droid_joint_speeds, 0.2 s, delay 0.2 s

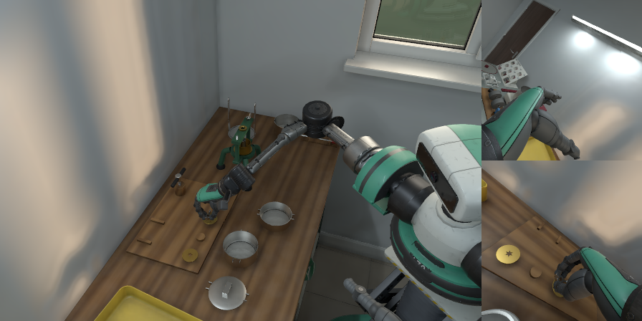R joints 61 97 -58 113 52 -69 77, 470 -525 79, 2 -3 -100, 64 -77 4, 10, tips 15 34 124, 24 56 125, 7 61 125, -10 41 59, -21 41 54. L joints 84 46 -28 108 -114 50 -81, 570 103 539, 29 -96 -4, -95 -28 -15, 96, tips 15 12 123, 21 -106 124, 4 -106 125, -13 -107 122, -28 -104 102. Torso joints 190. Base. Camera 833 303 1068, -39 -66 -64, -86 51 0

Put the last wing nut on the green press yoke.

[0.26, 0.98, -0.25, 0.05, 0.86, 1.23, -1.81, 1.00, -0.002, 0.011, -0.002, 0.000, 0.000, 0.000, -0.002, -0.005, -0.002, -0.002, 0.006, -0.005, -0.001, 0.003, -0.005, 0.01, -0.01, 0.00, -0.01, 0.00, 0.00, 0.00, 0.00, 0.000, 0.000, 0.000, 0.000, 0.000, 0.000, 0.000, 0.000, 0.000, 0.000, 0.000, 0.000, 0.000, 0.000, 0.000, -0.003, 0.000, 0.000, 0.00]
